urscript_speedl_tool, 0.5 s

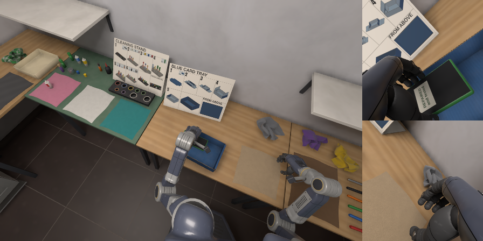R 551 832 230, -1 100 7, 1 -7 100, 39, tips 15 20 124, 21 74 126, 4 74 126, -13 75 122, -27 76 109. L 117 873 386, 1 100 3, -47 3 -88, 67, tips 15 -6 124, 21 -87 126, 3 -88 125, -13 -87 122, -28 -84 109. Base. Camera 1004, 4 86 50, 100 -5 0

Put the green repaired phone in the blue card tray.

speedl(in_tool([-0.001, 0.000, 0.000, 0.00, 0.00, 0.00]), a=5) # right
rq_move(150) # right
set_thumb([0.000, 0.000, 0.000]) # right
set_index([0.000, 0.000, 0.000]) # right
set_middle([0.000, 0.000, 0.000]) # right
set_ring([0.000, 0.000, 0.000]) # right
set_little([0.000, 0.000, 0.000]) # right
speedl(in_tool([0.001, 0.000, 0.000, 0.00, 0.00, 0.00]), a=5) # left
rq_move(117) # left
set_thumb([0.000, 0.000, 0.000]) # left
set_index([0.000, 0.000, 0.000]) # left
set_middle([0.000, 0.000, 0.000]) # left
set_ring([0.000, 0.000, 0.000]) # left
set_little([0.000, 0.000, 0.000]) # left
set_base([0.011, -0.122, 0.002])
